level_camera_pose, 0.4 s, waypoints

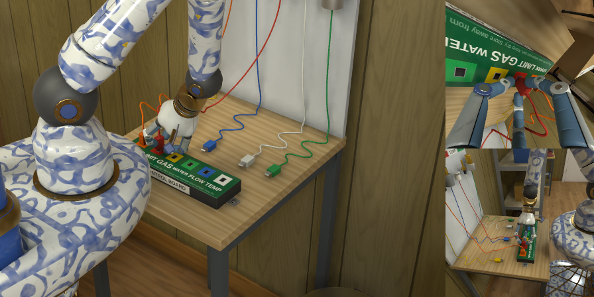R -135 919 1387, -39 84 38, -66 -54 52, 22, tips 0 -18 149, 17 9 145, -19 8 146. Camera 1717, 0 56 83, 100 0 0
R466730597461584538434446552022t500500500i500500500m500500500

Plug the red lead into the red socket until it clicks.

R465727597477593530440462570033t500496498i505504502m498504501
